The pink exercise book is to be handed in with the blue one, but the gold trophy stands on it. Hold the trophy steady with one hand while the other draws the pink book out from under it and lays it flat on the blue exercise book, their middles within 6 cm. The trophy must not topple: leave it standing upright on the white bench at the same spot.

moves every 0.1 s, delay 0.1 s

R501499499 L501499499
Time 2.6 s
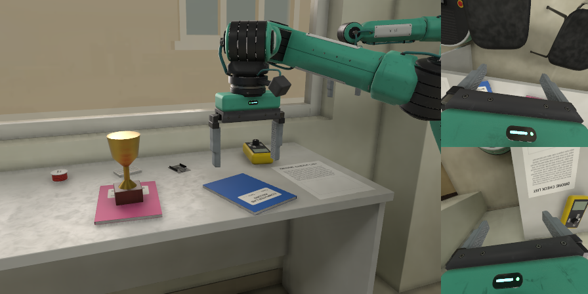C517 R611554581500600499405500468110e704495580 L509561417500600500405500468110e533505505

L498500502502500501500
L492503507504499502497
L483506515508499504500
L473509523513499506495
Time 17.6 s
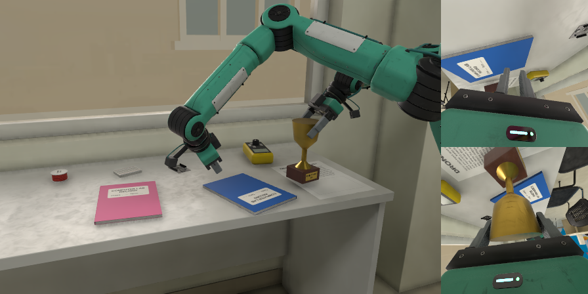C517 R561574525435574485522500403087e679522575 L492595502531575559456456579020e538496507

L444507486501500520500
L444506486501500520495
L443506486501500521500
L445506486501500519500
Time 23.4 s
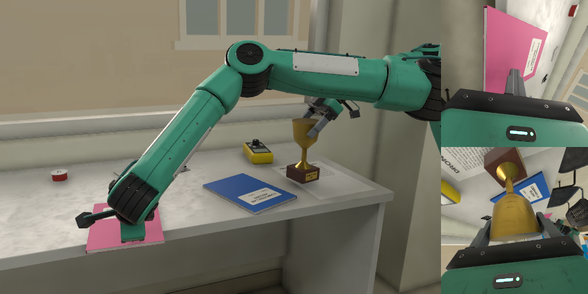C517 R561574525435574485522500403087e679522575 L445608442471559576485419557000e513519450

L512497475515493507500
L511497475514492507500
L510498477514492506500
L509500479515492506514
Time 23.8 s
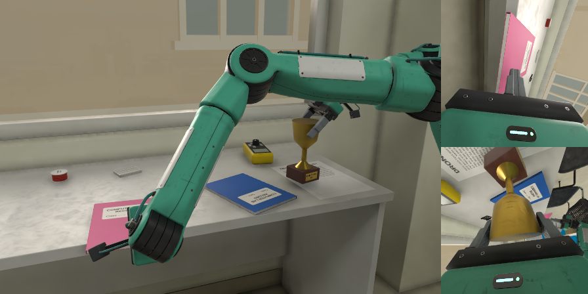C517 R561574525435574485522500403087e679522575 L449607432458538582489408537000e514522438

L505506485515492507506
L502511493515493507514
L499514499514493506500
L498516502512493505537
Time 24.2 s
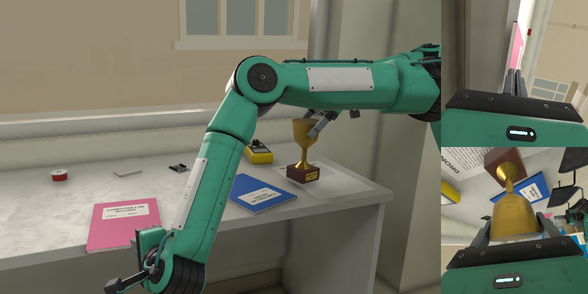C517 R561574525435574485522500403087e679522575 L450610427447518583494402517008e515527426

L498513502509495504500
L500508501506497503500
L501503501503498502500
hold
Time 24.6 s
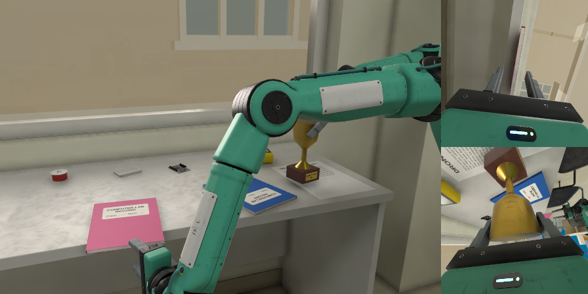C517 R561574525435574485522500403087e679522575 L449616427440502580500400502045e519535415

hold
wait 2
L501498499
L501498498
hold
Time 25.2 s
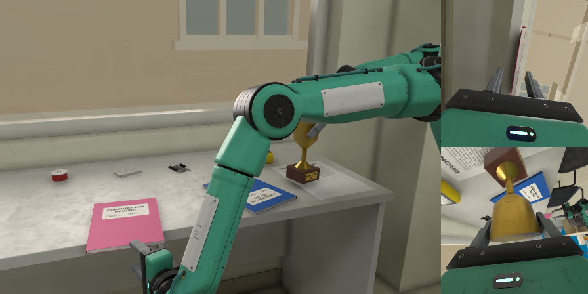C517 R561574525435574485522500403087e679522575 L449616427439501579500400502045e519535414

hold
hold
L499498503
L496498507501501500497
L492497512
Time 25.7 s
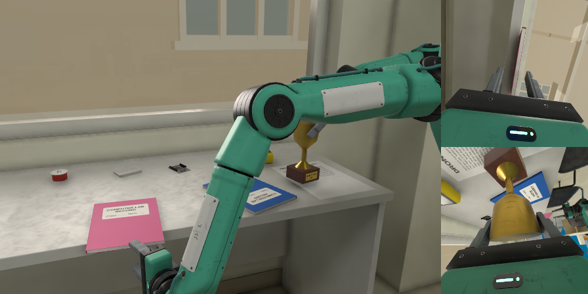C517 R561574525435574485522500403087e679522575 L449616427439501579500400502045e519535414

L490498515501500500496
L489497517
L490497516501500500497
L491497513
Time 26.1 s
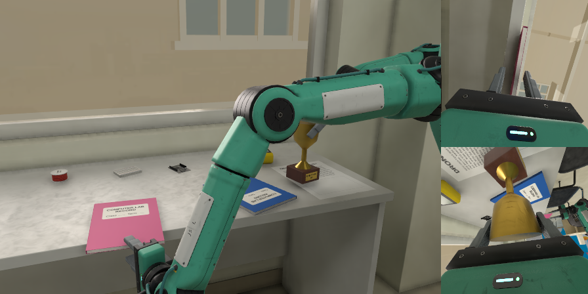C517 R561574525435574485522500403087e679522575 L444616435440500580500400500035e519536414

L494498509
L498498505
hold
hold
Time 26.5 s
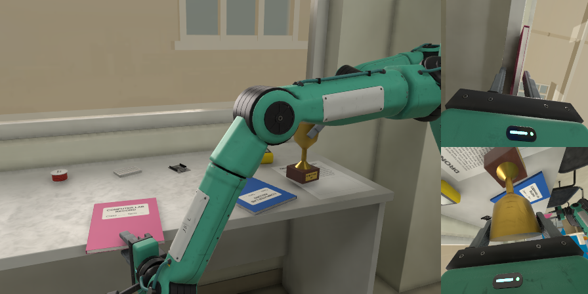C517 R561574525435574485522500403087e679522575 L441615438440500580500400500035e519536414

L501498499500500500465
hold
hold
hold
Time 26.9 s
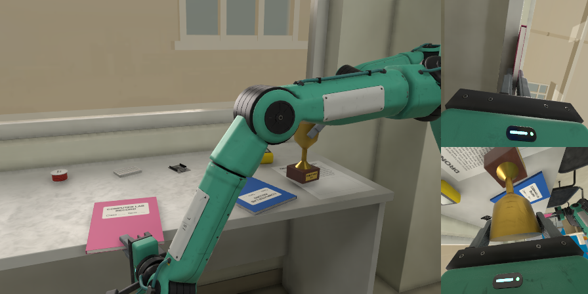C517 R561574525434574485522500403087e679522575 L441614438440499580500400499009e519536414

hold
hold
hold
L502497499
L502491499
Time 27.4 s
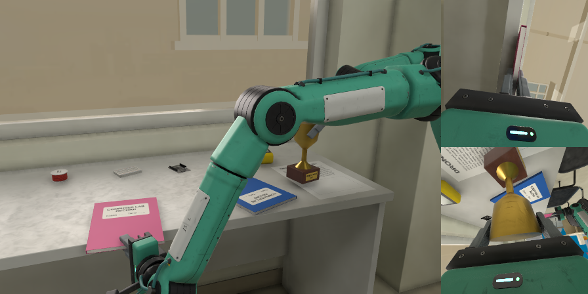C517 R561574525435574485522500403087e679522575 L441614438440499580501400499009e519537414

L504480501
Re500500499 L507470505500501500500e493475522
L516467511499503500500e494469525
L524467515498504501500e495467530
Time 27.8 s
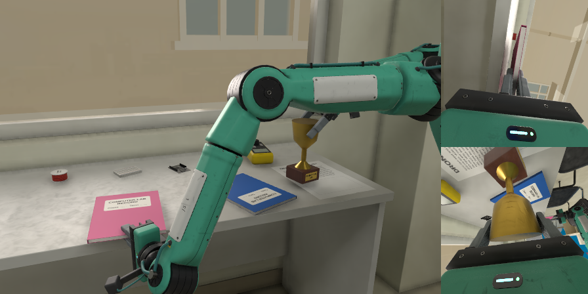C517 R561574525435574485522500403087e679522575 L443606439441501580499400501009e516528422

L531469519498505501500
L536471523497506500500
R502498500 L538476525497507500500
L540481526497507500500
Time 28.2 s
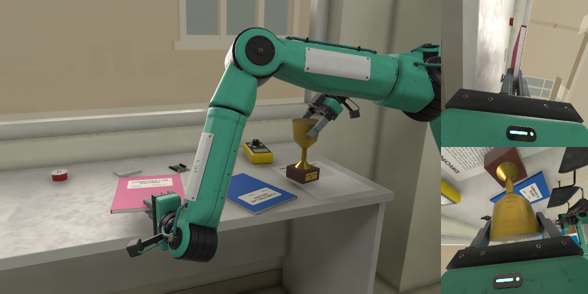C517 R561574525435574485523500403087e679522575 L456594448446506584499400507009e515513437

L541489525496508500500
L542495526496509500500e504482516
R501498499 L542499526496509500500e504484508
L543500526496509500500
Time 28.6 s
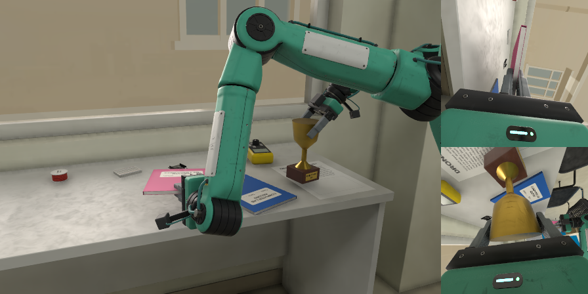C517 R561574526435574485522500403087e680522575 L473591459456512589500401514009e516503448

L543501527495509500500
L543502527495509500500
L543501527495509500500
R502498499 L543501526495508499500
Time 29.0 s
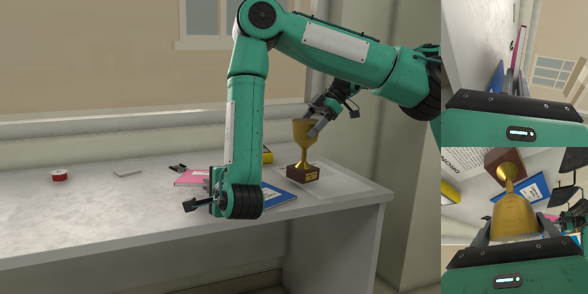C517 R561574525435574485522500403087e679522575 L493592472468521592502403523009e519496457

L542501525496508499500
L539501523497508500500
L530500517497507500500
L520500511498505500500
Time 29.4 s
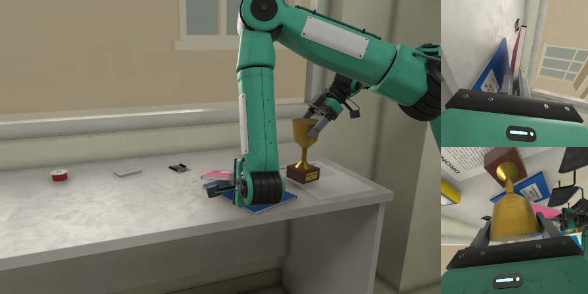C517 R561574525435574485522500403087e679522575 L507593480477527594504404528009e521493463

L511499505
hold
hold
L501499500
hold
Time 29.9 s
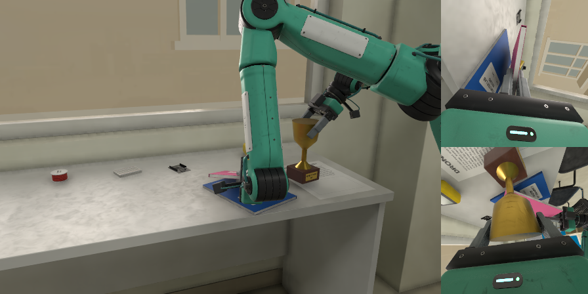C517 R561574525435574485522500403087e679522575 L510593482480528594505405530009e522492466

L501500499
L500502499501500500500
L500505499
L500507498502500500500
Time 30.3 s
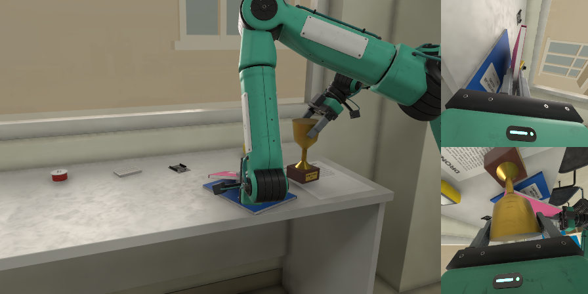C517 R561574525435574485522500403087e679522575 L510594482480528594505405530009e521492465

L499506498
L500504499501499500514
L501501499500499500511
hold
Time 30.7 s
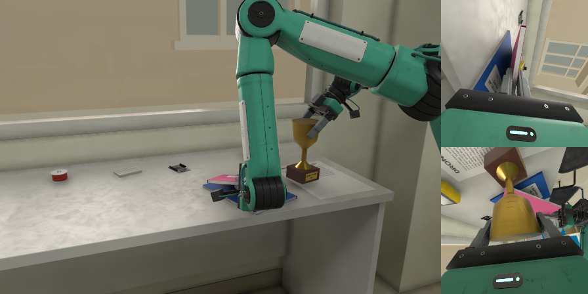C517 R561574525435574485522500403087e679522575 L510597482479527594505404528023e520496462

hold
hold
L501500500498500501500
L501501501496500501517
L502503502494501501500
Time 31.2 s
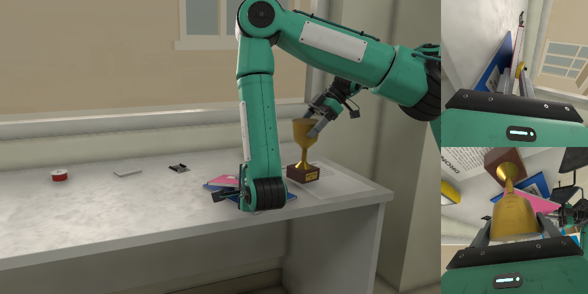C517 R561574525435574485522500403087e679522575 L509597482479528594505405530020e520495463

L502505502492500502528
L502505502491500502500
L502505502491500502516
L502505502491500502500
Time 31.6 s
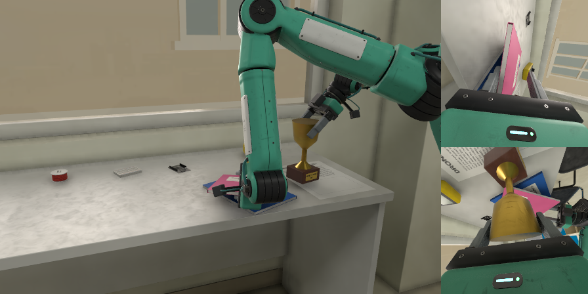C517 R561574525435574485522500403087e679522575 L510600483479539590508409541064e522493470

L502505501492500502517
L501504499493500501500
L500503496494500501500
L499501491496500501503
